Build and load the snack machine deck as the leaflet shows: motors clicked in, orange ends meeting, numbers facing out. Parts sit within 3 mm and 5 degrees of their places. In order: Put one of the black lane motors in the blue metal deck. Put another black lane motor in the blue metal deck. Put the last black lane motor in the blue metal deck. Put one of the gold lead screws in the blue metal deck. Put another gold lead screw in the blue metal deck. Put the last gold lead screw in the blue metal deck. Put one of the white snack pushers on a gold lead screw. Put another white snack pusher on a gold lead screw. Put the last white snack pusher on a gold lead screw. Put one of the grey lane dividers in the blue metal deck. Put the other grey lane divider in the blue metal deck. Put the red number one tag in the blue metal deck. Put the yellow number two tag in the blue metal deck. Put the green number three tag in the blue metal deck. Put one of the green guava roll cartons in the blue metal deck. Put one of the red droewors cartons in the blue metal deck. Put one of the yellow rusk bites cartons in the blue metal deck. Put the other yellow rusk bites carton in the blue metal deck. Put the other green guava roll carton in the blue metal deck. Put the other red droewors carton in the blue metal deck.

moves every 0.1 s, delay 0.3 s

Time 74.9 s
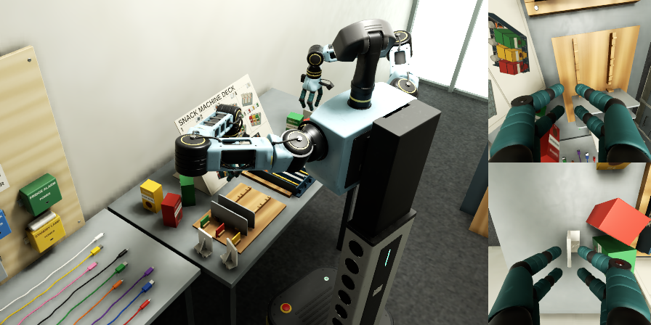C538 R573758670500600500441500419022t518481631i519519631m481519631r481481631e644683648 L490758552502599485579489439015t519515631i519484631m481485631r481515631e474690484

L496499437495464498500
L500500436495465498500
L504500436495466497500e558513452
L507500436496467497500e562500458
L510501437496468497500e563484464
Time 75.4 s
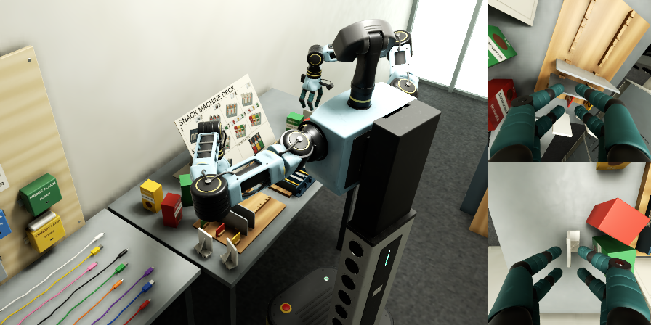C538 R573758670500600500441500419022t518481631i519519631m481519631r481481631e644683648 L486757529513598484598485485015t519515631i519484631m481485631r481515631e487700462

L512501441497471498500e562474471
L512501446497475498500e555468478
L511502454497480498500e546472487
L510503463498484498500e538481492
L508503474498489499500e526490496
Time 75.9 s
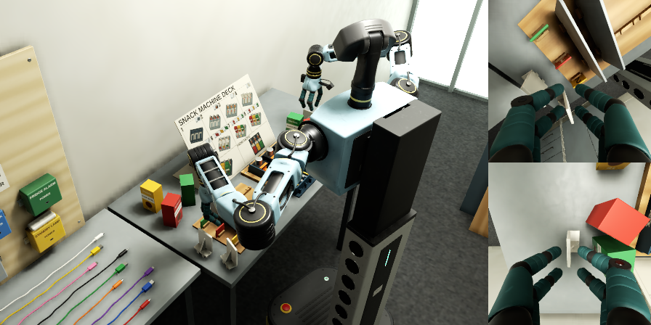C538 R573758670500600500441500419022t518481631i519519631m481519631r481481631e644683648 L489758503524597490592480533015t519515631i519484631m481485631r481515631e515701443

L505501485499494500500e516495498
L502500494
hold
hold
hold
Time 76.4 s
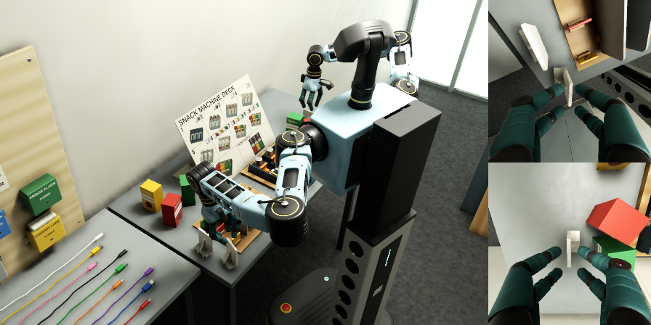C538 R573758670500600500441500419022t518481631i519519631m481519631r481481631e644683648 L492759489528596493582480553015t519515631i519484631m481485631r481515631e531693439

hold
hold
L502500500
hold
hold
hold
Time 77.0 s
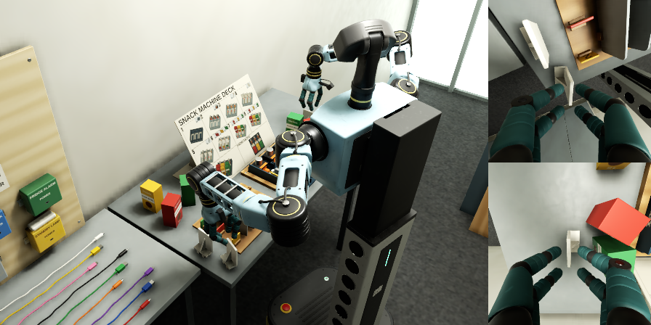C538 R573758670500600500441500419022t518481631i519519631m481519631r481481631e644683648 L492759488528596493582480554015t519515631i519484631m481485631r481515631e531693439

R501507500
R501514500500499500500
R501518500
R501517500
R501516499
R501515499t500505500i500495500m500495500r500506500
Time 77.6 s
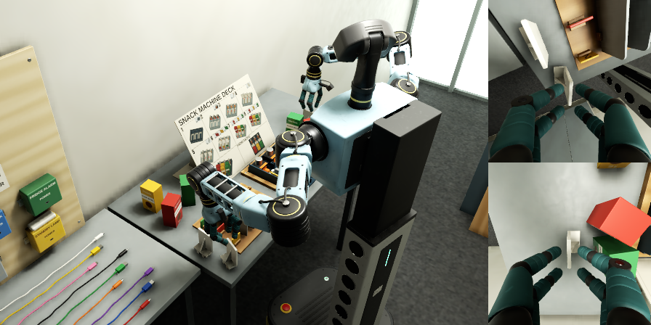C538 R573760670500600500441500419022t518481631i519519631m481519631r481481631e643684648 L493759488528596493582480554015t519515631i519484631m481485631r481515631e531693439

R501512499
R500509499t500505500i500495500m500495500
Rt500505500i500495500m500495500r500506500
Rt500505500i500495500m500495500r500506500
R501500500t500505500i500495500m500495500r500506500
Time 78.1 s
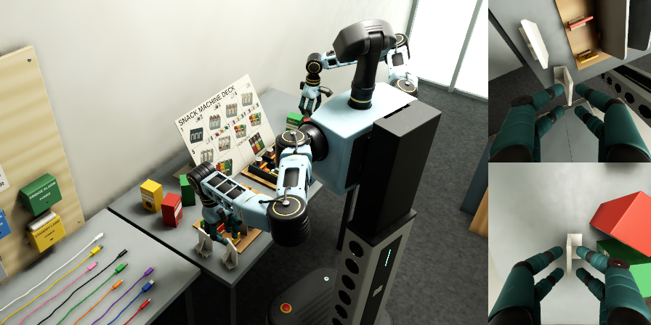C538 R573767670500600500442500419016t518484631i519516631m481516631r481485631e642687649 L493759488528596493582480554015t519515631i519484631m481485631r481515631e531693439

Rt500505500i500495500m500495500r500506500
Rt500502499i500498499m500498499r500503499
Rt500505497i500492496m500492496r500508496
Rt500508495i500486493m500486493r500514492
Rt500510495i500484492m500483492r500516491
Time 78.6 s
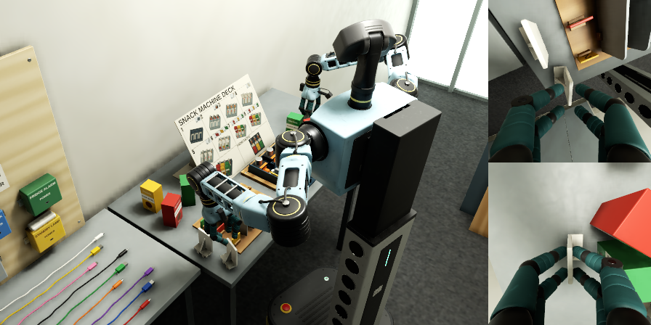C538 R573769670500600500442500419004t518491632i519511632m481511632r481491632e642687649 L493759488528596493582480554015t519515631i519484631m481485631r481515631e531693439

hold
R501498499
R501490499
R501480499
R501467500e506487497
R501457499e507484496
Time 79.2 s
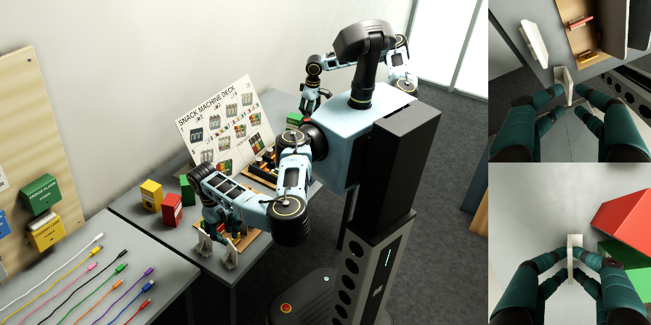C538 R573769670500600500442500419002t518492630i519509630m481510631r481492631e642687649 L493759488528596493582480554015t519515631i519484631m481485631r481515631e531693439

R501446500e507481495
R500440497500502500500e505481495
R497445485500511500500
R492457470501522501500
R489473456501533501500
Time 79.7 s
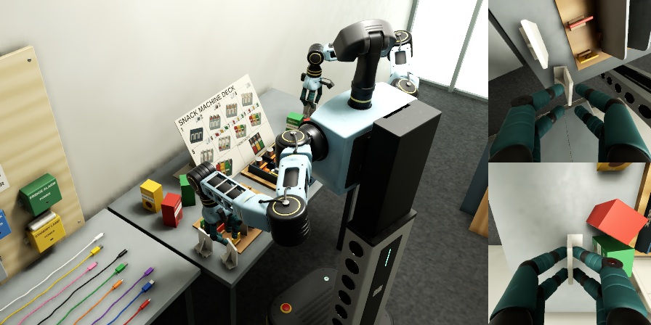C538 R573755670499600500442500419002t518492630i519509630m481510631r481492631e645682648 L493759488528596493582480554015t519515631i519484631m481485631r481515631e531693439

R487485449501539501500e495486497
R487495445501542501500e490485497
R486501444502543501500
R486505444502543501500
R486509444502543501500
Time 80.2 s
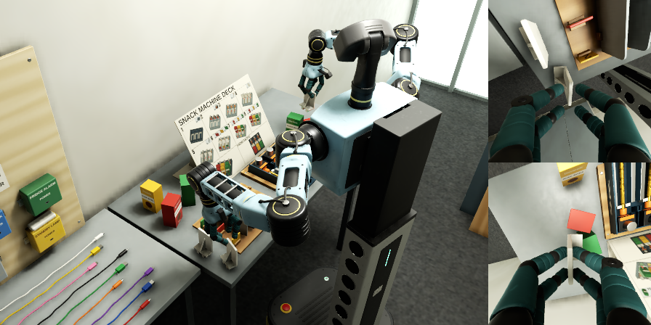C538 R570738658499600503419500442002t518492630i519509630m481510631r481492631e646676646 L493759488528596493582480554015t519515631i519484631m481485631r481515631e531692439

R486512444502543501500e467485498
R486516445502542501500e461485496
R487521447502540501500e457487495
R488526451502537500500e454492494
R490530458501532500500e456498494
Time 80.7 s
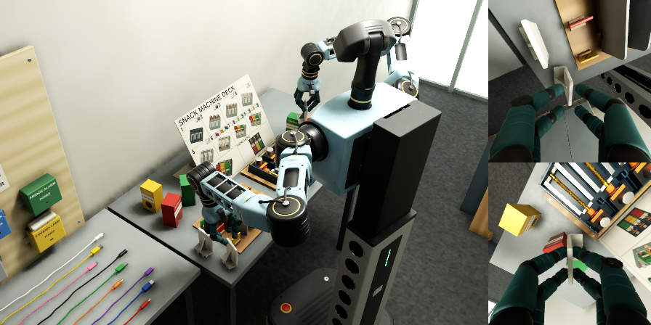C538 R563740635501600507400501502002t518492630i519509630m481510631r481492631e636669645 L492759488528596493582480554015t519515631i519484631m481485631r481515631e531693439

R493533467500525500500e462503495
R496532478500517501500
R499529487500510501500
R500519493
R501510497
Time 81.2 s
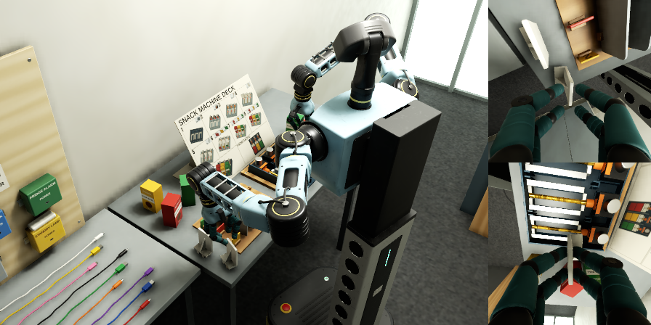C538 R558751615506599509414500551002t518492630i519509630m481510631r481492631e617666642 L492759488528596493582480554015t519515631i519484631m481485631r481515631e531693439

hold
hold
hold
hold
hold
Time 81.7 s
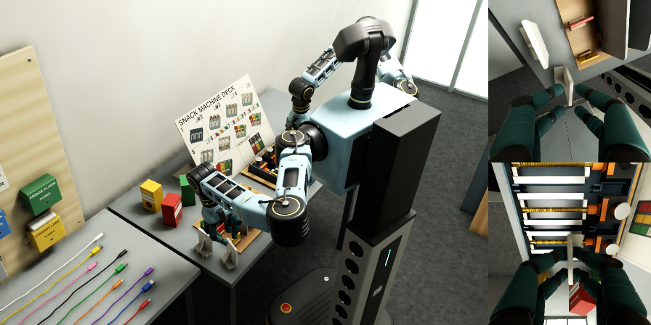C538 R557759612506599509419500559002t518492630i519509630m481510631r481492631e612668642 L492759488528596493582480554015t519515631i519484631m481485631r481515631e531693439

R502499500
R502499501
hold
hold
R502500500500501500500
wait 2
R502503500500501501500
R502506500501502502500
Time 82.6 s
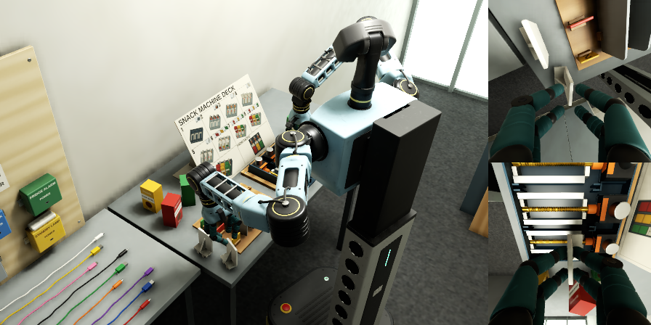C538 R557759612506599509419500559002t518492630i519509630m481510631r481492631e612669642 L492759488528596493582480554015t519515631i519484631m481485631r481515631e531693439

R502508500t500508497m500483492r500515493
R502508499501502501500
R501506498
hold
R502503501497500502500
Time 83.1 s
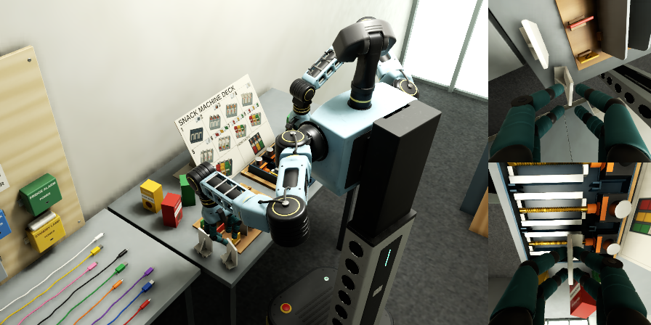C538 R558761612505599509420498560002t518492630i519509630m481510631r481492631e612669642 L492759488528596493582480554015t519515631i519484631m481485631r481515631e531693439

R504505504494500505500
R506507505493500506500
R506506505494500505500
R504504503
hold
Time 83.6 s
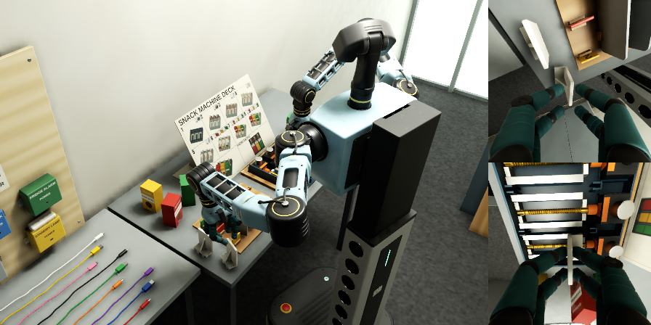C538 R558763613502600506421498561002t518491630i519509630m481510631r481492631e615672644 L492759488528596493582480554015t519515631i519484631m481485631r481515631e531693439

hold
hold
hold
Rt500506498i500488495m500487494r500512495
Rt500502499i500496498m500496498r500504498
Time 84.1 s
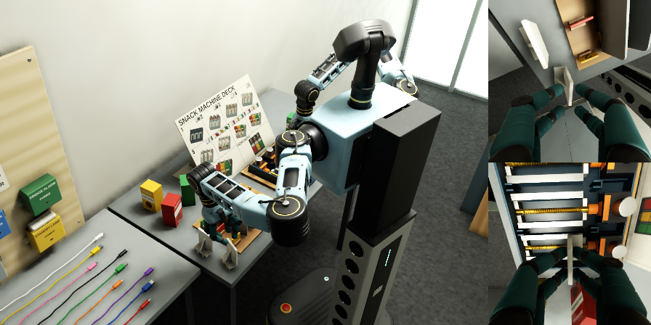C538 R559765613499600501421498561002t518491630i519509630m481510631r481492631e618673645 L492759488528596493582480554015t519515631i519484631m481485631r481515631e531693439

Rt500499500i500501500m500501500r500499500
Rt500497500i500503500m500503500r500497500
Rt500495500i500505500m500505500r500495500
Rt500494500i500506500m500505500r500493500
Rt500496500i500504500m500503500r500495500
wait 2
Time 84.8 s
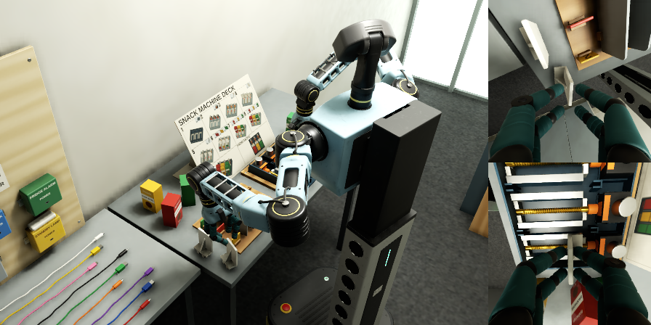C538 R559765614499600502421498561010t518487631i519513631m481514631r481488631e618673645 L492759488528596493582480554015t519515631i519484631m481485631r481515631e531693439

hold
R502493500
R502485500
R504475502500501500500
R507468505500503500500e520485497
R517465515499509500500e534485497
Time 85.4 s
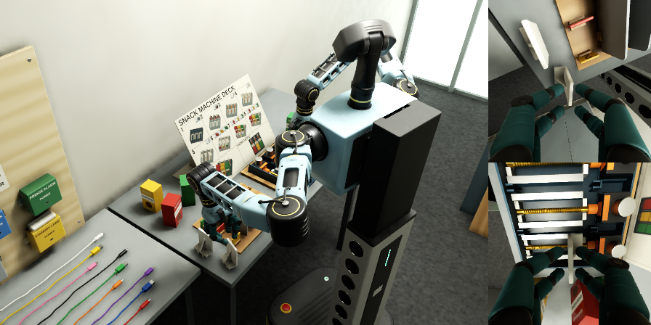C538 R559764614499600502421498561016t518484631i519516631m481516631r481484631e618673645 L492759488528596493582480554015t519515631i519484631m481485631r481515631e531693439

R528467526499516500500
R539473535499521499500
R545479540499524499500e566512497
R547485541499526499500e566524495
R546490541500526499500e562534493
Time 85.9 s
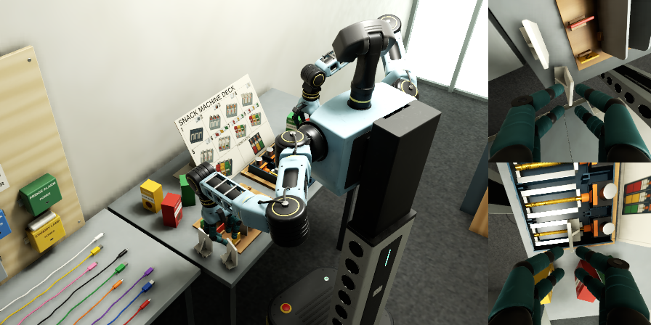C538 R565750619498600501429498570016t518484631i519516631m481516631r481484631e630668645 L492759488528596493582480554015t519515631i519484631m481485631r481515631e531693439

R543495538500524498500e552535491
R538499534500521498500
R531503527500517498500
R524506521501513499500
R515505512501508499500e512514495
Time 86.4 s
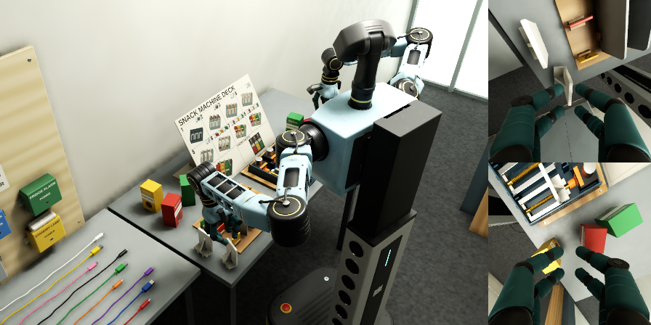C538 R585745638499600499461500592016t518484631i519516631m481516631r481484631e661681641 L493759488528596493582480554015t519515631i519484631m481485631r481515631e531693439

hold
R503501501500502499500
hold
hold
L502507499500499500500
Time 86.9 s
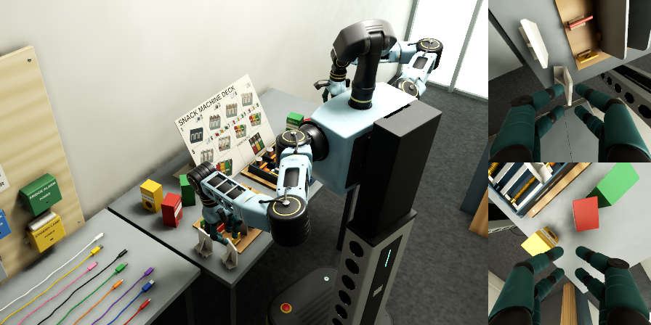C538 R591747643499600500472500596016t518484631i519516631m481516631r481484631e667686639 L493759488528596493582480554015t519515631i519484631m481485631r481515631e531693439

L504513499
L504515499
R500500500 L504514499
L504512499
L504512499t500494500i500505500m500504500r500495500
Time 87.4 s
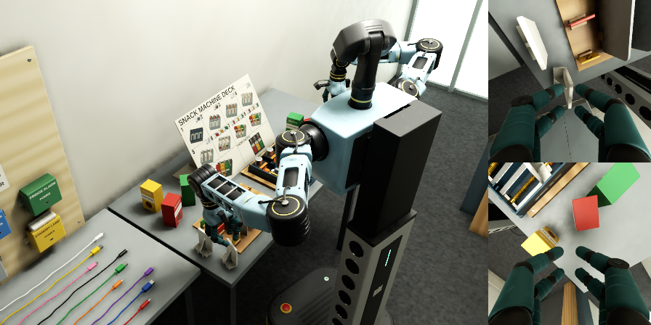C538 R591747643500600500473500596016t518484631i519516631m481516631r481484631e667686639 L493762488528596493581480554015t519515631i519484631m481485631r481515631e531692439

L504510499
L503508499t500494500i500505500m500505500
Lt500494499i500505500m500505500r500495500e501503500
Lt500499499i500500499m500505500r500495500
Lt500498499i500502499m500501499r500499499
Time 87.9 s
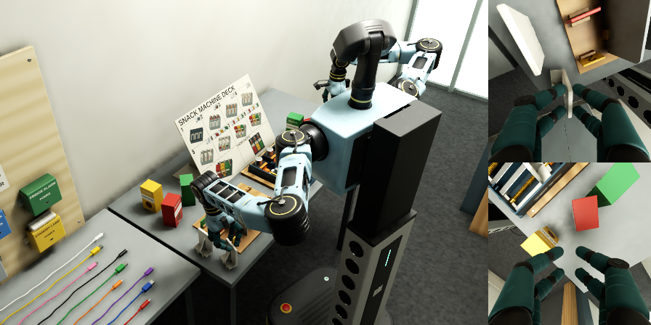C538 R591747643500600500473500596016t518484631i519516631m481516631r481484631e667686639 L495767488528596493581480554006t519510631i519488631m481487631r481512631e530692439

L501501500t500494498i500508497m500507497r500493497
Lt500490496i500514494m500512494r500488494
Lt500488495i500517493m500515493r500484493
Lt500489495r500485493
hold
L500495500
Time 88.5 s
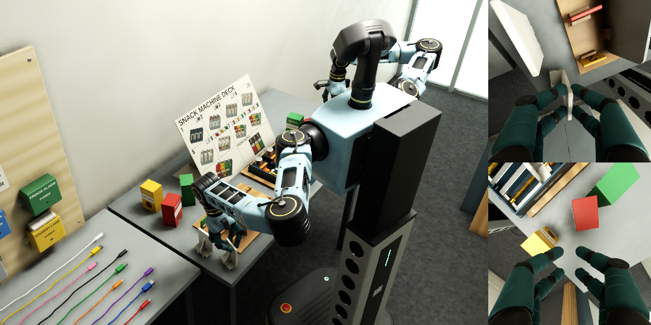C538 R591747643500600500473500596016t518484631i519516631m481516631r481484631e667686639 L495768488528596493581480554002t519508631i519490631m481491630r481509631e531693439

L500487501
L497477506500501500500
L494469514500503500500e488502502
L488464526500506500500e471506505
L483462538501509500500e454508511
L479465549501512500500e438508517
